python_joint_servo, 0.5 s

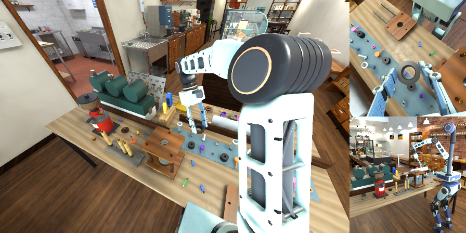R joints -30 31 13 83 -15 95 -13, 386 221 298, -25 -43 -87, -85 52 -1, 56. Torso joints 384. Base. Head 25 44. Camera -6 170 724, 65 30 -69, 42 -91 0
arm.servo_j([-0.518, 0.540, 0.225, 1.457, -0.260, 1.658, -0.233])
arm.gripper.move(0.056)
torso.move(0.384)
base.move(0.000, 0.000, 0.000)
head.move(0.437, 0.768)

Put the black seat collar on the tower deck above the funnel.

arm.servo_j([-0.646, 0.603, 0.232, 1.423, -0.031, 1.638, 0.199])
arm.gripper.move(0.046)
